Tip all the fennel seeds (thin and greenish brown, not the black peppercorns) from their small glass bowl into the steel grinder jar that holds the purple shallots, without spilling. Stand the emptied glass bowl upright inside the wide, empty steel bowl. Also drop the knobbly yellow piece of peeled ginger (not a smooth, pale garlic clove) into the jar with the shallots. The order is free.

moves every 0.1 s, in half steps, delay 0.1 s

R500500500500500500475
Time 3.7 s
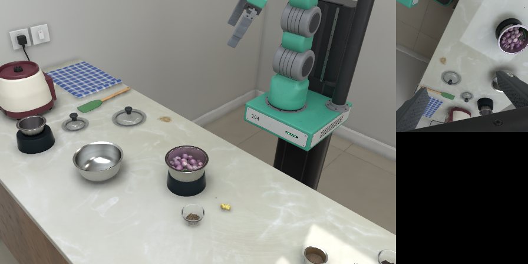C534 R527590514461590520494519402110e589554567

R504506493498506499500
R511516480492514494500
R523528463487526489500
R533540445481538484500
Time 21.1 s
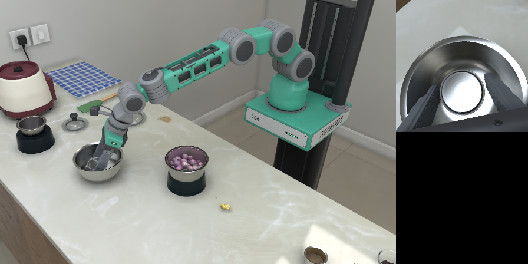C534 R424692486453588489479501598073e534607536

R500498500
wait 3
R500484500
R500464500
R500434500
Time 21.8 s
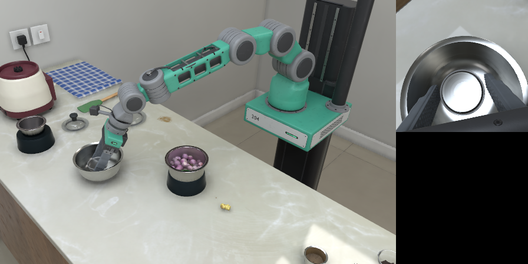C534 R424691486453588489479501598073e534606536

R504418499501500498500
R523404492501496498500
R550408486501492498500
R580422480501490498500
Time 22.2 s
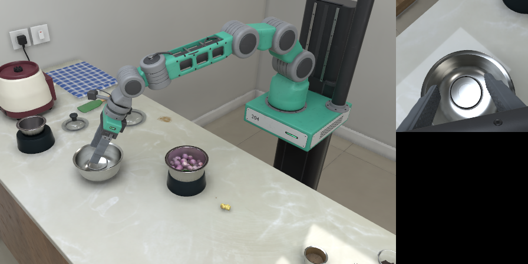C534 R426674485454588489477500597073e539596537

R599442477503490495500
R610460471503490495500
R616470470503490495500
R618480469503490495500
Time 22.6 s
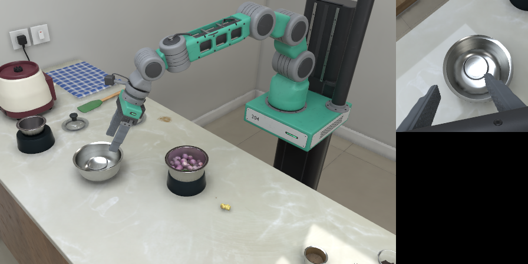C534 R445662480456589486470500595073e553583540

R620488469503490495500
R618494467503490495500
R619498467503490495500
R619502467501490496500
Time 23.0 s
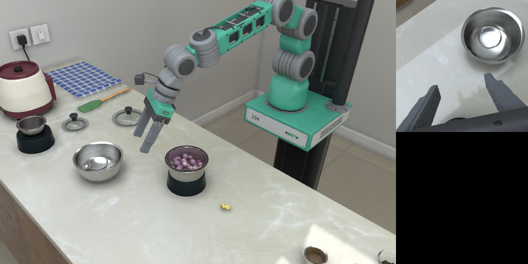C534 R468660473458590485464499593073e565575543

R619506467501488496500
R617510465501488496500
R618514463503490495500
R616520464503490495500
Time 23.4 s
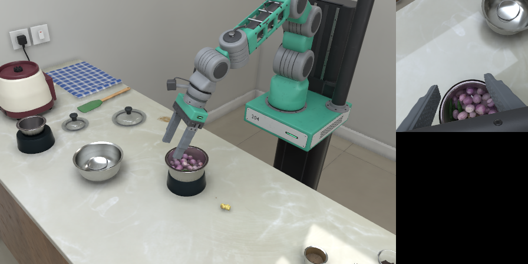C534 R491661467461590482457499590073e575571547

R615524464501490496500
R614532462501488496500
R610538461501488496500
R597548461501490496500
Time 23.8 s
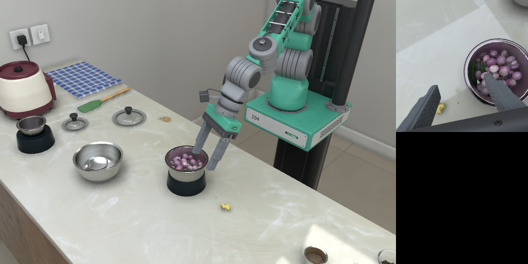C534 R514666459464591480451499587073e581571547

R583556462501492496500
R559560467
R534558472499496498500
R512550482
